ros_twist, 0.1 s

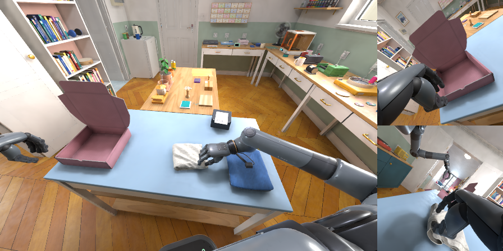R 418 -166 47, 9 52 -85, 15 84 53, 14, tips 17 25 123, 25 68 125, 6 44 75, -13 40 67. L 517 442 194, 10 -3 -99, -98 19 -10, 21, tips 17 -28 124, 25 -65 124, 6 -65 125, -14 -66 121. Base. Head -14 43. Camera 130 -21 578, 71 -18 -68, -25 -97 0

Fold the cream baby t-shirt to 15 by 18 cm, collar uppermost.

right_twist: {linear: {x: -0.009, y: -0.040, z: 0.018}, angular: {x: -0.09, y: 0.02, z: 0.00}}
right_gripper: {position: 0.013}
right_thumb: {thumb_x: 0.000, thumb_y: 0.000, thumb_z: 0.000}
right_index: {index_x: 0.000, index_y: 0.000, index_z: 0.000}
right_middle: {middle_x: 0.000, middle_y: 0.000, middle_z: 0.000}
right_ring: {ring_x: 0.000, ring_y: 0.000, ring_z: 0.000}
left_twist: {linear: {x: 0.000, y: 0.000, z: 0.000}, angular: {x: 0.00, y: 0.00, z: 0.00}}
left_gripper: {position: 0.021}
left_thumb: {thumb_x: 0.000, thumb_y: 0.000, thumb_z: 0.000}
left_index: {index_x: 0.000, index_y: 0.000, index_z: 0.000}
left_middle: {middle_x: 0.000, middle_y: 0.000, middle_z: 0.000}
left_ring: {ring_x: 0.000, ring_y: 0.000, ring_z: 0.000}
cmd_vel: {linear: {x: 0.000, y: 0.000}, angular: {z: 0.00}}
head: {pan: 0.00, tilt: 0.00}
